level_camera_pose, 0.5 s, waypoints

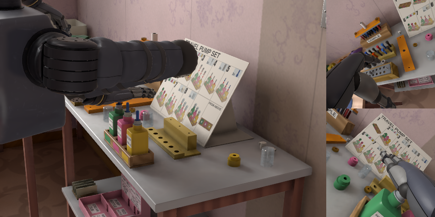R -102 519 1378, 36 89 29, 67 -46 58, 29, tips 56 104 74, 27 144 97, 4 153 102, -17 145 98, -40 123 85. L -363 332 1591, 0 100 0, -73 0 -68, 96, tips 15 12 123, 21 -106 124, 4 -106 125, -13 -107 122, -28 -104 102. Base. Camera 1413, 0 34 94, 100 -1 0
R475630595536589529567454558029t500500500i500500500m500500500r500500500l500500500 L409583648500600500427500432096t500500500i500500500m500500500r500500500l500500500 B500500500

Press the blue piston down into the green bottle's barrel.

R475632594536588531567453557029i500499499r500500499 L410583648500600500427500432096
